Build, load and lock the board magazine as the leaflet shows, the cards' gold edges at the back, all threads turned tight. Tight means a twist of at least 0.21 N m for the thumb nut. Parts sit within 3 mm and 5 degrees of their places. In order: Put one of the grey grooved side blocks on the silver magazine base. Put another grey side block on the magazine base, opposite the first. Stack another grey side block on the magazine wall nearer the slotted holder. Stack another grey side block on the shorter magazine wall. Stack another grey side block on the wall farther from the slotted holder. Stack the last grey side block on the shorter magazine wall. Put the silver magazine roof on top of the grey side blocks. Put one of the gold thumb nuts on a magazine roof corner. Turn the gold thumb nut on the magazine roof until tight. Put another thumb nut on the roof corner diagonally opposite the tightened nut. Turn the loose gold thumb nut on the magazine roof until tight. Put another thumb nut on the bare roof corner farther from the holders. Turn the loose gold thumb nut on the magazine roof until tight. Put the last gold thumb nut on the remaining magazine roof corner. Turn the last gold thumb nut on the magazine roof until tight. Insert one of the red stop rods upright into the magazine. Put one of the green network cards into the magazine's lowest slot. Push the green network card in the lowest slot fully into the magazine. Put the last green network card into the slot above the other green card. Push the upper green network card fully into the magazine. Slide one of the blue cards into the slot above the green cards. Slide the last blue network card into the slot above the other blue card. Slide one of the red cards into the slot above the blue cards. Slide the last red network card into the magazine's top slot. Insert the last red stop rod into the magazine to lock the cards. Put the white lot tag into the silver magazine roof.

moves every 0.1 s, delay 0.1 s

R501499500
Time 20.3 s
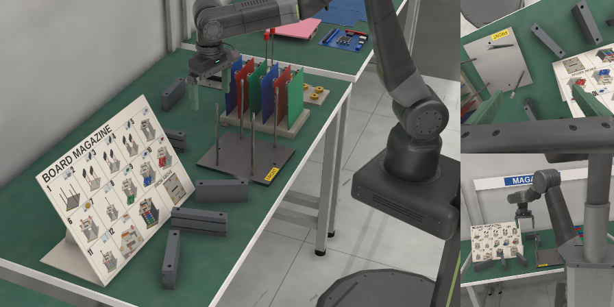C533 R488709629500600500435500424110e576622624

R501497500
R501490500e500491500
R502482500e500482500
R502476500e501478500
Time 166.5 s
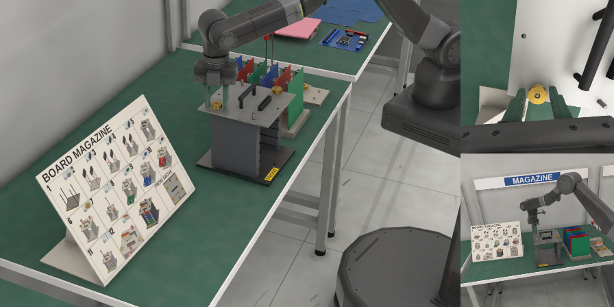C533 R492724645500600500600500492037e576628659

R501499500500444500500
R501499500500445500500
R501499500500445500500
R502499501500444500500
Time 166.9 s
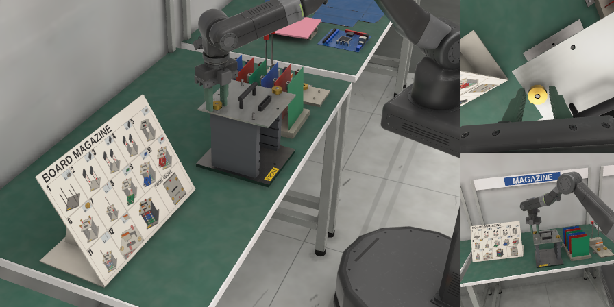C533 R492724646500600500571500570037e576628659

R501499500500448500486
R501499500500468501500
R501500500500493501500
R502499500500523500500
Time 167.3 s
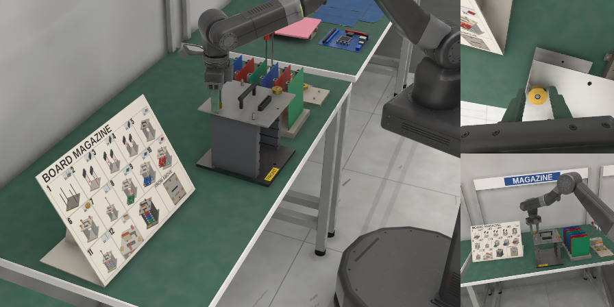C533 R492724646500600500510500600037e576628659

R502499500500547500500
R501499500500557500500
R501499500500559500500
R501499500500559500495
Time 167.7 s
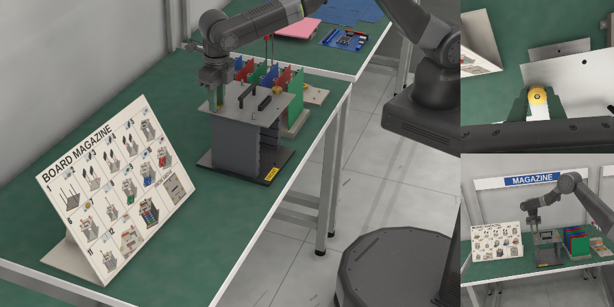C533 R492724646500600500563500578027e576628659

R501499500500559500500
R501498500500559500500
R501498500500558500500
R501498500500558501500
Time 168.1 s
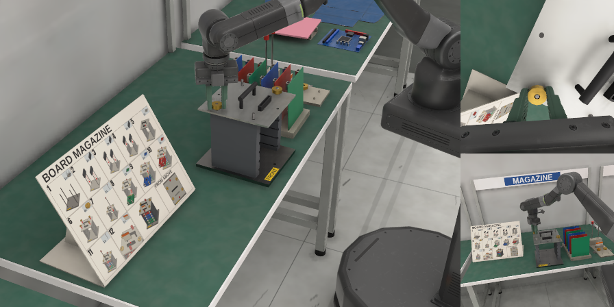C533 R492724646500600500600500499027e576629659

R501498500500559501500
R501498500500559500500
R501498500500559500500
R501498500500559501500
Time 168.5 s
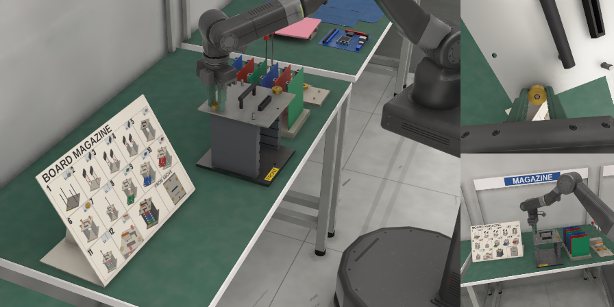C533 R492724646500600500562500421027e576629659

R501498500500559501500
R501498500500559500500
R501498500500559501500
R501498500500559501500
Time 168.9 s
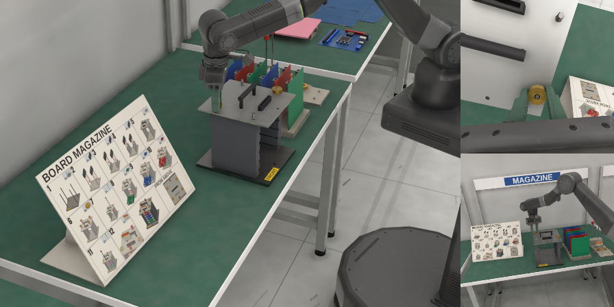C533 R492724646500600500477500403027e576629659

R501498500500559500500
R501498500500558500500
R501498500500558501500
R501498500500559501500
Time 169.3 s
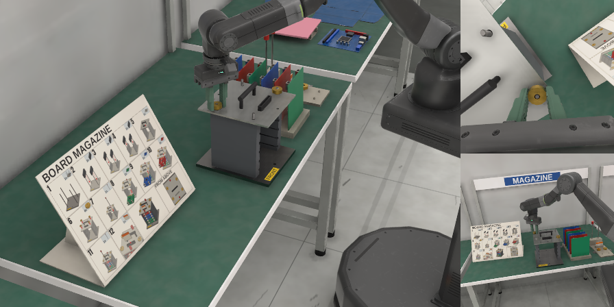C533 R492724646500600500409500458027e576629659

R501498500500555500500
R501498500500534501500
R501498500500512501500
hold
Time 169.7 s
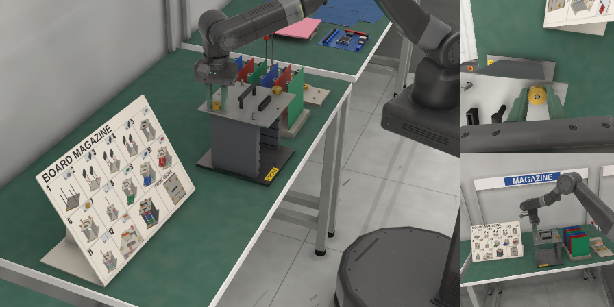C533 R492724646500600500404500529027e576628659

hold
R501498500500499500510
R501498500500495500500
R501498500500476501500
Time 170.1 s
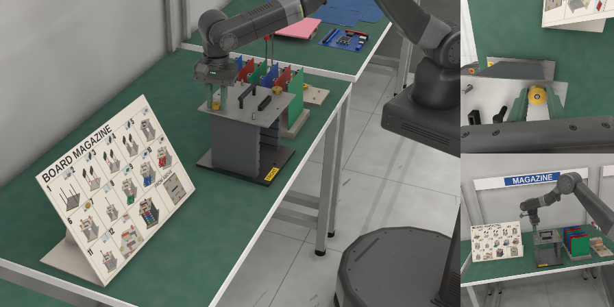C533 R492724646500600500405500530029e576629659

R502499500500456500500
R502499500500446500500
R501499500500444500500
R501499501500444500500
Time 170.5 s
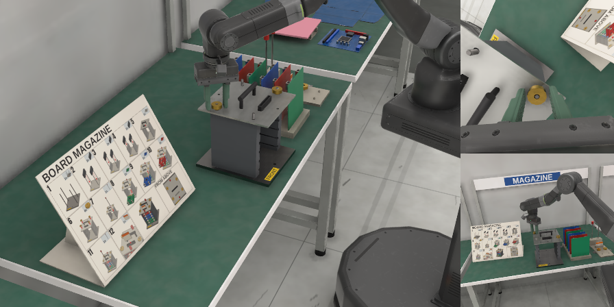C533 R492724645500600500407500465037e576628659

R502499501500444500500
R502499501500444500500
R501499500500444500500
R501499500500444500500
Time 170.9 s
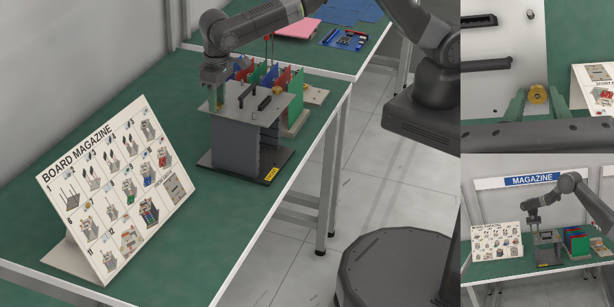C533 R492724646500600500466500406037e576628659

R501499500500445500500
R502499500501445500500
R502499500501444500500
R501499500500444500500
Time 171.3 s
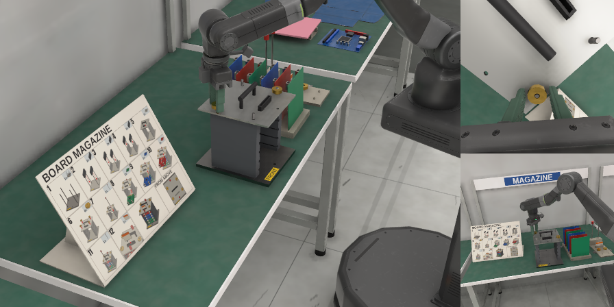C533 R492724645500600500548500412037e576628659

R501499501500444500500
R501499501500444500500
R501499500500444500500
R501499500500444500500
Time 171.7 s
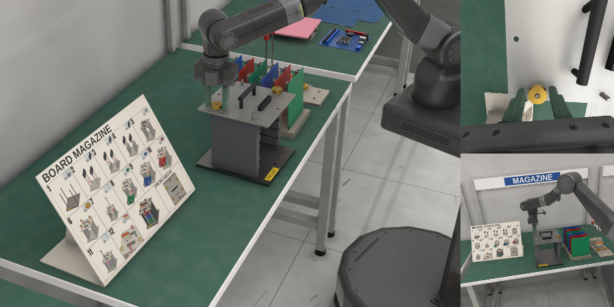C533 R492724646500600500598500479037e576628659

R502499500500444500500
R502499500500444500500
R501499500500444501500
R501499500500444501500
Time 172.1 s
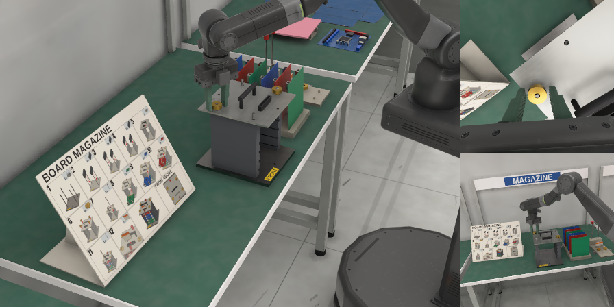C533 R492724646500600500580500560037e576628659

R501499501500448500486
R501499501500468500500
R501499500500494500500
R502499500500524500500
